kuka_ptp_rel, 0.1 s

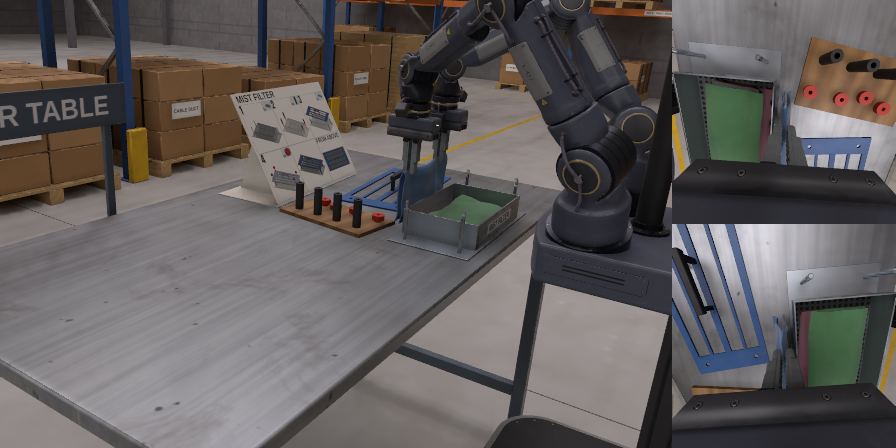R joints -17 39 10 92 -28 62 -49, 473 -53 141, 0 0 -100, -100 -1 0, 5. L joints -11 33 8 96 -27 61 -56, 472 116 141, 0 1 -100, 100 0 0, 6. Torso joints 541. Base. Camera -135 1411 491, 50 -80 -33, -84 -54 5

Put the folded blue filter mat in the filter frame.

R: PTP_REL {A1 -0.25, A2 -0.43, A3 -0.23, A4 0.91, A5 -0.22, A6 -0.72, A7 0.87}
R: GRIP(4.3)
L: PTP_REL {A1 -0.03, A2 -0.49, A3 -0.06, A4 0.94, A5 -0.24, A6 -0.83, A7 0.32}
L: GRIP(7.4)
